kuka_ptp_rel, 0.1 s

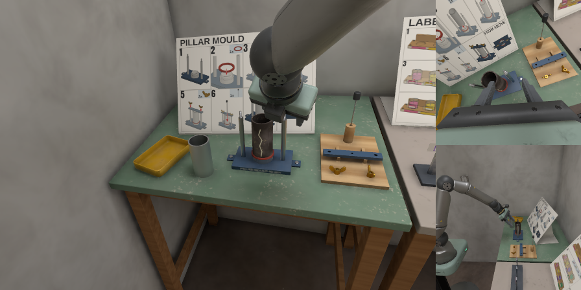R joints -17 15 23 116 -64 32 -75, 526 256 170, 64 0 -77, -22 -96 -19, 59. Torso joints 437. Camera 8 213 460, 77 30 -57, 29 -95 -11

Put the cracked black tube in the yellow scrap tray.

PTP_REL {A1 -1.98, A2 1.57, A3 -0.26, A4 -0.34, A5 -5.20, A6 1.47, A7 1.88}
GRIP(61.8)
